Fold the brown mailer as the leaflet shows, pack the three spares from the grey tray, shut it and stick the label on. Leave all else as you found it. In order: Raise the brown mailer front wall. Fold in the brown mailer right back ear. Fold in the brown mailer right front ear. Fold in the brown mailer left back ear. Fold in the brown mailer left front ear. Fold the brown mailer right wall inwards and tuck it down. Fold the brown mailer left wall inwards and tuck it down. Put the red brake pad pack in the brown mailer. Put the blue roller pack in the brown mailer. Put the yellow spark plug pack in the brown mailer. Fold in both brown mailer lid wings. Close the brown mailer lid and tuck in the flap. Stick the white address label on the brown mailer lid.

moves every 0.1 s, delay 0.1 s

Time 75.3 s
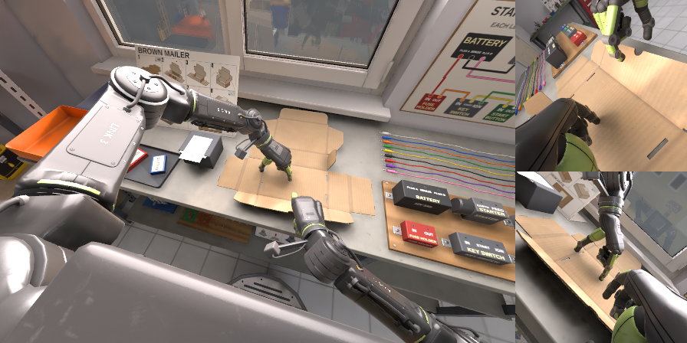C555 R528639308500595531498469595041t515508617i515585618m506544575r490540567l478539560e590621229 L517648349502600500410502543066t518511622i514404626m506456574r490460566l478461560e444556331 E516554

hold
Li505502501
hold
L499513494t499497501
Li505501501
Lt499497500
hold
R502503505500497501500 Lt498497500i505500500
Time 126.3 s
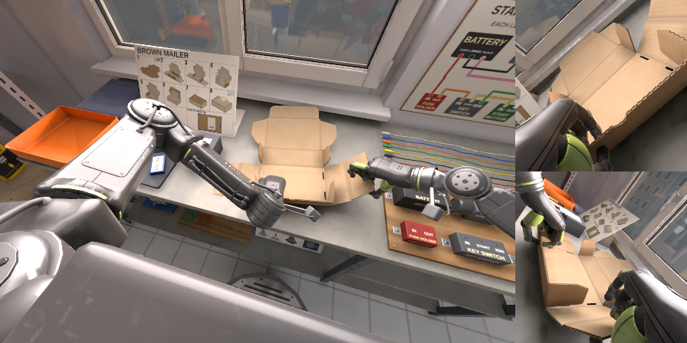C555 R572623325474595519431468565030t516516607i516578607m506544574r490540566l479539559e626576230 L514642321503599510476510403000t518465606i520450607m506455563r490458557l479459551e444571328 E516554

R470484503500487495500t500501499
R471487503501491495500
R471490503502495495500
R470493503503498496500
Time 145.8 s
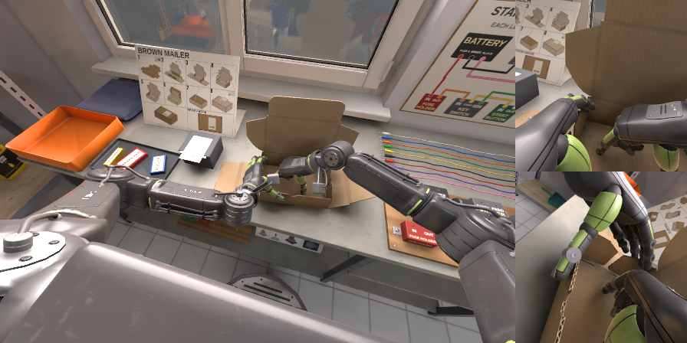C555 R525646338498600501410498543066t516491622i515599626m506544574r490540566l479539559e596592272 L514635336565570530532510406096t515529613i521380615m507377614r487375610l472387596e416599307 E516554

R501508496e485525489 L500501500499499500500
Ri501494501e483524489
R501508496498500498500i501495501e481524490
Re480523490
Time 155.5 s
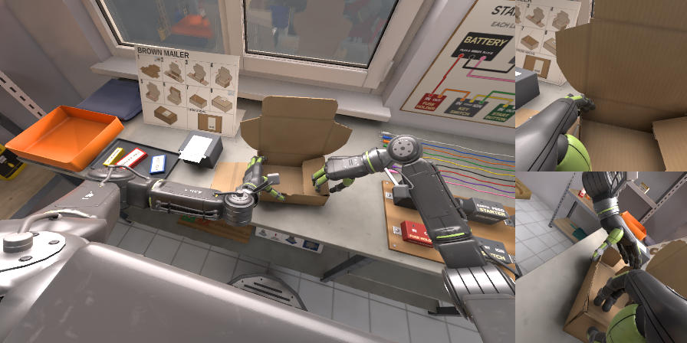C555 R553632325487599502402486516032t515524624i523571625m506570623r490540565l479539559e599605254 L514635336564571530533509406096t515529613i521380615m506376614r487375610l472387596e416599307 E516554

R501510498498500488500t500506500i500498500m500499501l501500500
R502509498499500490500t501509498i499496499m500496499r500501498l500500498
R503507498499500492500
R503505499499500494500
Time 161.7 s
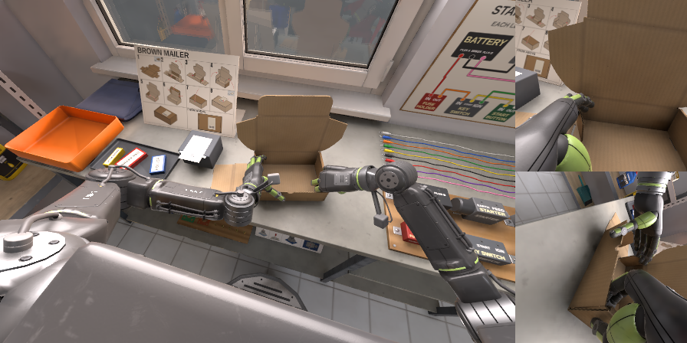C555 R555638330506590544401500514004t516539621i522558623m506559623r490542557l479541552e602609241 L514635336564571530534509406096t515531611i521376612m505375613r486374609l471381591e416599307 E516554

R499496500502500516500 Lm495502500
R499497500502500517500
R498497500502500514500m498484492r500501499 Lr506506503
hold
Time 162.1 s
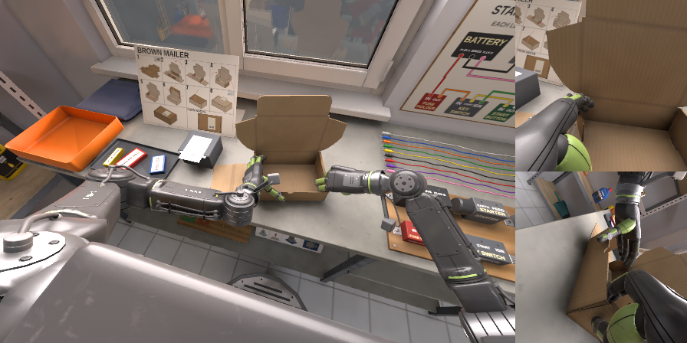C555 R555637330486588546403477513003t515541621i522558624m508561624r490542556l478542551e602611237 L513635336564571530534509406096t515531611i521376612m505376613r486374609l471381591e416599307 E516554

Rt505529485m497482490 Lr506507503
hold
Lm494502500r507507504
R496498501500500501500t507528486i499488495m502484491
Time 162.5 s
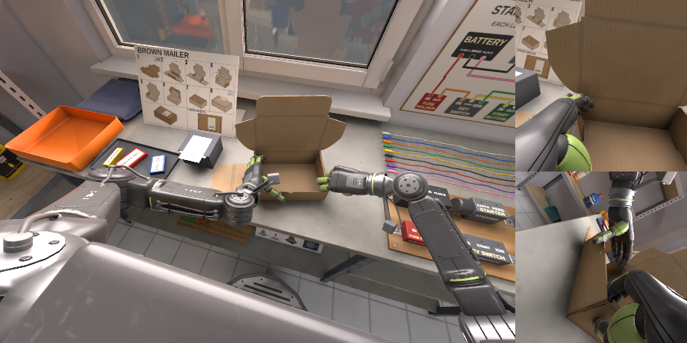C555 R555637330481587546405473513004t513541621i522557624m503561625r490543556l478542551e601611236 L513635336564571530534509406096t515531611i521376612m505376613r486374609l471381590e416599307 E516554

R496498501495499497500t506521491i500492497m503487494 Lm494501500
R495498502489498492500t505514495i501496498m502491495 Lr508507503
R495497502488498492500t503509497i500498499m500493497
R496498502490499494500t502506498i500499500m500495498
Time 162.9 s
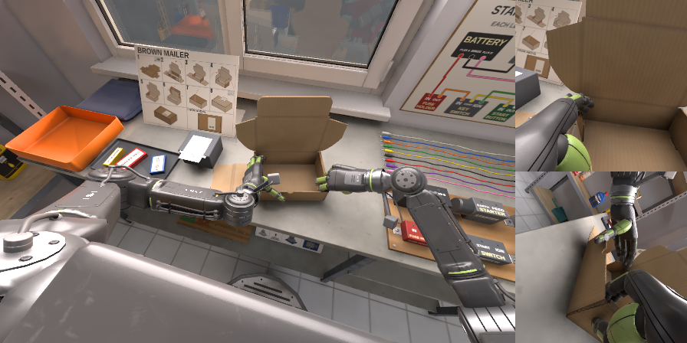C555 R555638330486591539403480513004t515540622i523558624m506560625r490543556l478542551e602609241 L513635336564571530534509406096t515531611i521376612m505376613r486374609l471381590e416599307 E516554

R497498501491499495500t501505499i500501501m500497499 Lm494500500r508507503
R497498501492499496500t501505499i500502501m500498499 Lm493499500
R497498501492499496500t500504499 Lr509507503
R497498501491499495500t500506499i500498500
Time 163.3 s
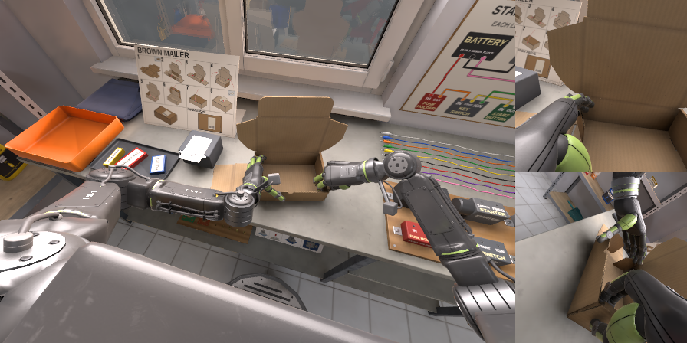C555 R555638330493596526402490514007t516537623i523559625m506560624r490543556l478542551e602606248 L514635336564571530534509406096t515531611i521376612m505376614r486375609l471381590e416599307 E516554

R498499501491499495500m500498500
R498499501491500496500i500498499 Lm493500499
R498500500489500495500t501505498i500500499m500499500
R499502501487500495500 Lm492500498r509507503
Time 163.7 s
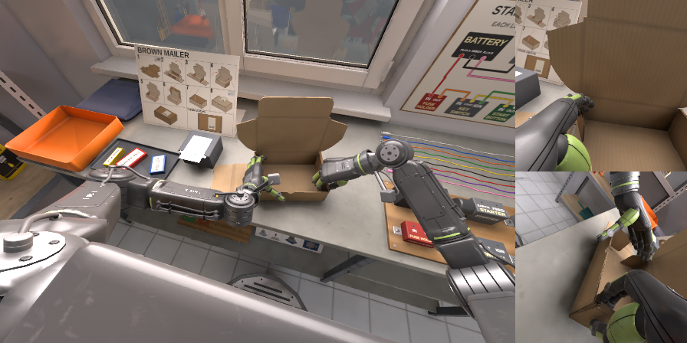C555 R554638330500599513401498514007t516537624i523558625m506559624r490543556l478542551e600603255 L514635336564571530534509406096t515531611i521376612m505376614r487375609l471381590e416599307 E516554

R499505500490500497500r500500501
R500507499 Lm492499498
R500509498t500504499
R500512498l500500501
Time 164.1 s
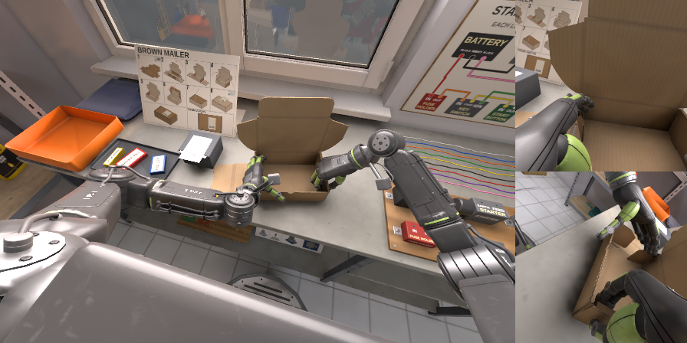C555 R555639330505600500401504514007t516537623i523558624m506560624r490543556l478542551e598601261 L514635336564571530534509406096t515531611i521376612m505376613r487375609l471381590e416599307 E516554

R501514498 Lm492499499r510508503
R501515498m500499500
hold
R502514497
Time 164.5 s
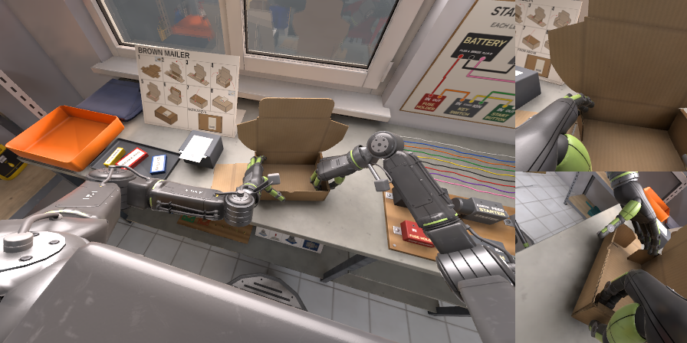C555 R554640331504600502401504513008t516535624i523558624m506559624r490543554l478542552e598602261 L514635336564571530534509406096t515531611i521376612m505376613r487374609l471380590e417599308 E516554

hold
R502513497 Lm491499499
hold
R502514497
R502516497
Lm491499498r510508503
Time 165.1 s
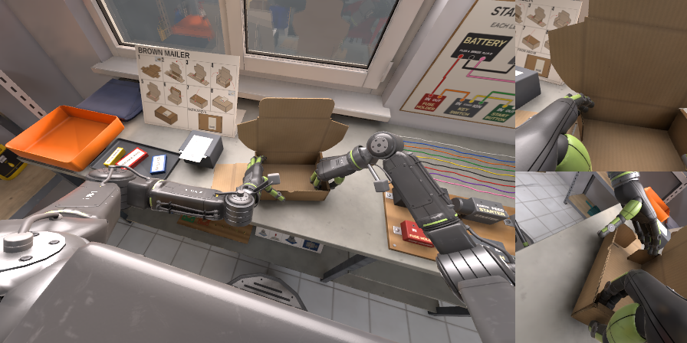C554 R554640332505600503401504513009t516535624i523558624m506558624r490543554l478542552e598602261 L514635336564571530534509406096t515531611i521376612m504376614r487375609l471380590e417599308 E516554

Ri500500501
Lr511508503
hold
hold
Lm491498498r511509504
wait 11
Lr512510504
hold
hold
hold
hold
Lm490498498
hold
hold
hold
hold
hold
Lr512511504
hold
hold
hold
hold
hold
Rt500509498i500499499m500499499r500499504 L500499501500499500500
Rt501515495i499496498m500496498 L497499502500497500500
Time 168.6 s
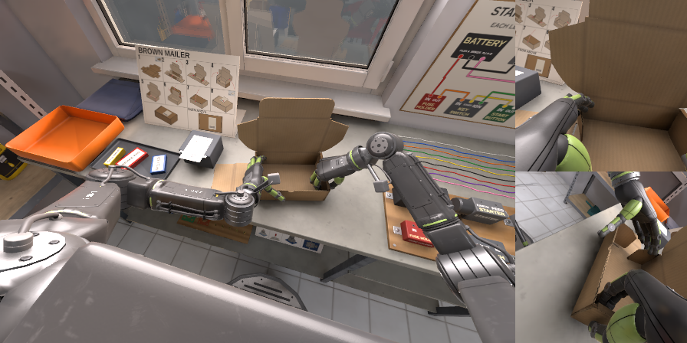C554 R554640332505600504401504513009t516534624i523558625m506558624r490543554l478542552e598602261 L514635336564571530534509406096t515531611i521376612m504375613r487375609l471380590e417599308 E516554

Rt501519493i499494497m499494497r500500503 L496499503500496499500
Ri499495498l501500500 L496499504500496499500
Rt501519493 L496499504500495500500
Rr500500502l501500499 L496499504500495501500t500503497i500494495m489489492r511502498l498494493
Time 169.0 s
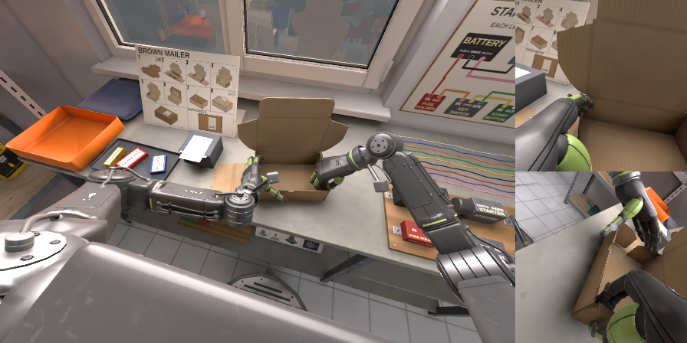C554 R554640332505600504401504513006t516535624i523555623m506556623r490543554l478542552e598602261 L512634337563570533539509408096t515531611i521376612m504378614r489376610l471380590e417600307 E516554

L498498503497497507500t500505495m489486490r510500497
L501497502493498513500m489484488r510499497l499496495e517494513
L502495503492498516500m489485489r510502499
L502494503492498517500t500501499m489486490r510503500
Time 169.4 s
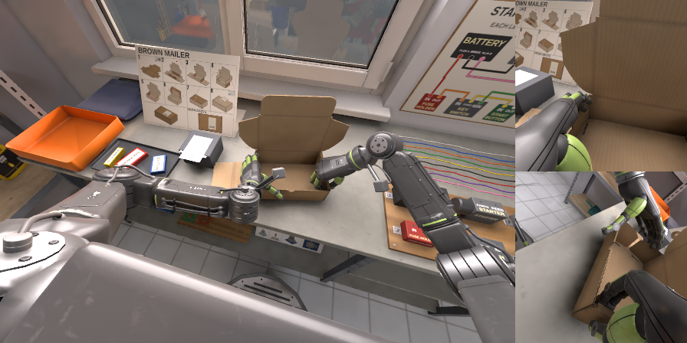C554 R555640332505600503401505513005t516536624i523555623m505556623r490543553l478542551e598602261 L511634338554578533542509410096t515535607i521371608m504375611r489371605l469375584e421599310 E516554

R501511497496501500500 L501492502493498515500m489487491r510505501
R499506499 L500489500494498512500m488487491r509506502
R498502500 L499481498496498507500r509507503
R498499500 L497473495499500503500m488487492r509508504e508490509
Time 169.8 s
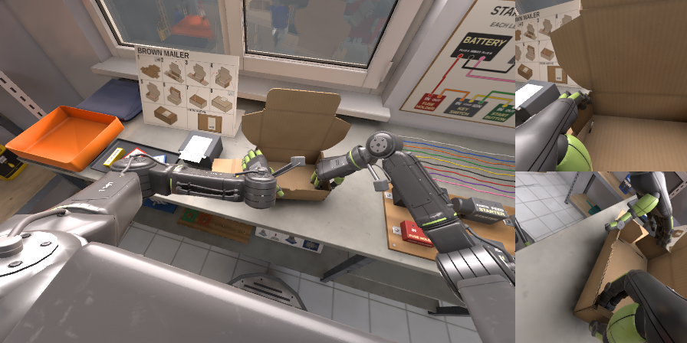C555 R554640331505600502401505513005t515536623i523555623m505557623r490543554l478542551e597601262 L511631338534591525542509410096t515536606i521370607m504371608r489367602l469375584e429597314 E516554

R497498499 L489469496502504503500e494484509
L480471499503508504500r508510505e479480506
R500500497499501500500 L474480505504511505500m487486491r508511506
R503500495499503499500 L471489510505513506500m487484490
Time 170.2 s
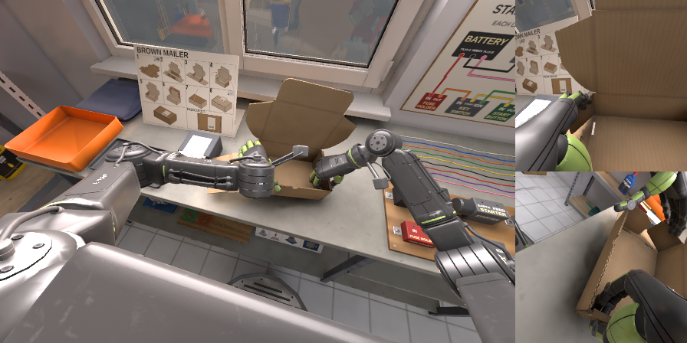C555 R553639331504600500401504513006t515536624i523556623m505559623r490543556l478542551e597601261 L507620336531592522534511407096t515536606i521370607m505373609r489366602l469375584e426590317 E516554

R506501491499505499500t502516494m500491497 L470493512505514506500r508512507
R509501488499506499500 L470493512505514506500m488478487r507513507
R508499487500507500500 L473496510504515506500m501505503r500497499
R509500486500508500500t501517494i499494498 L476497509504513506500m506511508r496492496
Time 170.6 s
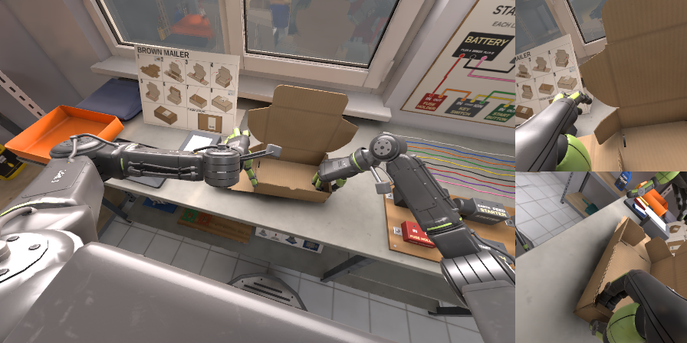C555 R556640328505600499402505519005t516537623i523557624m506557624r490543555l478542551e600602258 L495617341528594521511519402096t515536606i521370607m494357599r494377609l469375584e408581313 E516554

R510500486500508500500 L486498505503508503500m507511508e480484490
R509499487500508500500 L496499501501503501500m504508505r497495497e493492497
R508500488499507501500 Lm503505503r497497498
R507500489499506501500 Lm502503501
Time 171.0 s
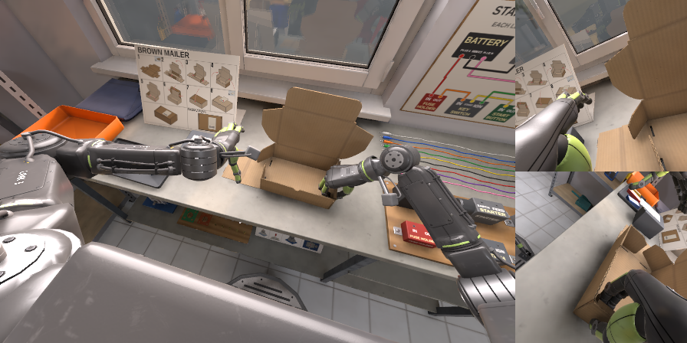C555 R559640322505600499405505531005t516537624i523557624m506557624r490543556l478542551e604603250 L488616345526594521497523403096t515536606i521370607m502367607r490371606l469375584e398574309 E516554

R505500491500505500500 L500499499
R503500494500504500500
hold
hold
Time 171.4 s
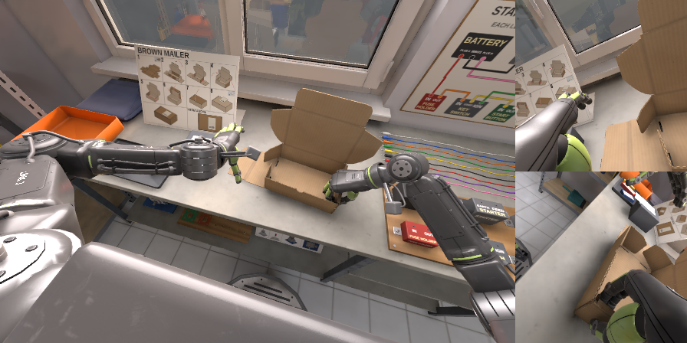C555 R562640319505600499408505538005t516537624i523557624m506557624r490543555l478542551e606604245 L488616345525594521497523403096t515536606i521370607m504370608r487369605l469375584e398575309 E516554

hold
R500500499500499500500
R501500498500497500500
R501499498500494501500
R500499498500493501500t499515494i499492497
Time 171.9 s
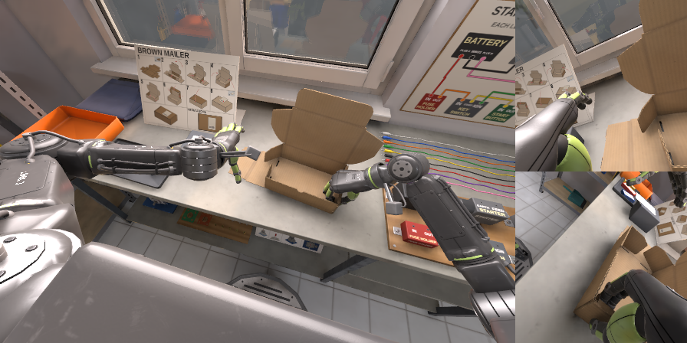C555 R562640319505600499407505536005t516538624i523558624m506557624r490543555l478542551e606604245 L488616345525594521497523403096t515536606i521370607m504370608r487369605l469375584e398575309 E516554

R500499498500492500500
R500499498500493500500
R500499499500495500500
R499499499500497500500t499511496i499494498m500495498
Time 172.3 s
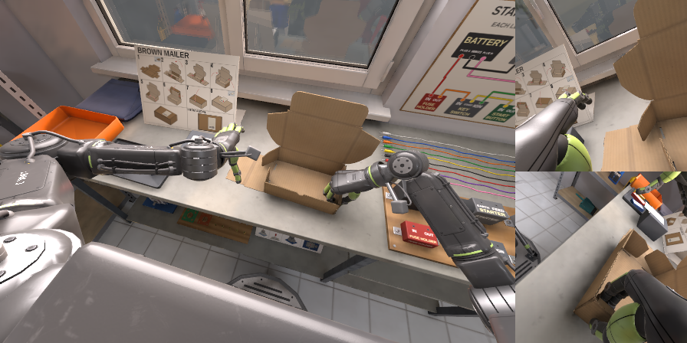C555 R562640318505600499404505526005t516538624i523558624m506556624r490543556l478542551e606603246 L488616345525594521497523403096t515536606i521370607m504370608r487369605l469375584e398575309 E516554

R499498499t500504499i500498499m500499499
R500497499t500499500i500501500m500501500
R501495499t500497500i500503500m500503500
R500493499t499500500i500501500m500501500
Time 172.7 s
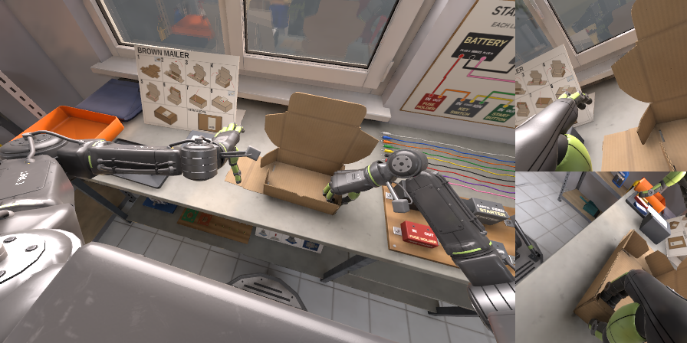C555 R562640318505600499403505524007t517537624i523559624m506557624r490543556l478542551e606603247 L488616345525594521497523403096t515536606i521370607m504370608r487369605l469375584e398575309 E516554

R499491500500504502500t500498500i500502500m500502500
R499490500501508504500t500493500i500506500m500506500r500500501l500500501
R500491499501506504500t499487500i500511501m500512501r500498504l500499504
R500488499i501509501m500511501r500499504l500499503
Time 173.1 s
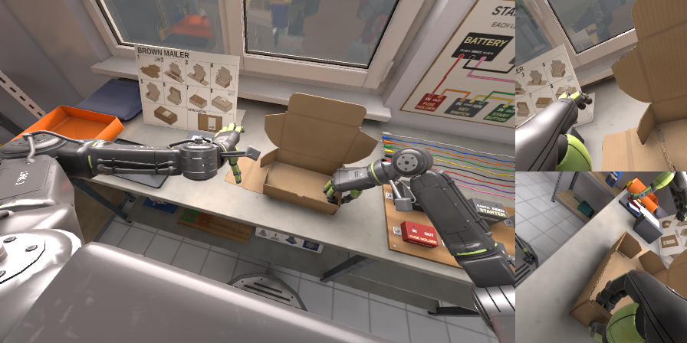C555 R561636318502600500404502529013t517533624i523562624m506560624r490543556l478542551e607602246 L488616344525594521497523403096t515536606i521370607m504370608r487369605l469375584e398575309 E516554

R501473499500501501500i501506501m500508501r500498507l501498505
R501459499500503500500t499502500i501500500m500501500r500499507l501498506
R498465499500509500500t500509500i500498500m500497500l501499504
R494480498500515500500t500503500i500496500l500500503
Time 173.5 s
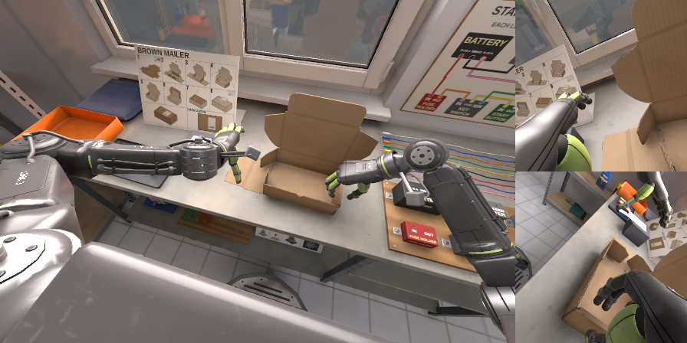C555 R562625318500600500406500533033t515523624i524571625m506571625r490540563l479539557e609599247 L488616345525594521497523403096t515536606i521370607m504370608r487369605l469375584e398575309 E516554

R493490498500518500500t500505499m500498500l500500501
R493494498500519500500t501510497i499494499m500495499r500500497l500500498
R492496498500518500500t500502500i500499500m500499500r499500500l501500500
R492498498500518500500t500504499i500498499m500497499r500500499l500500499
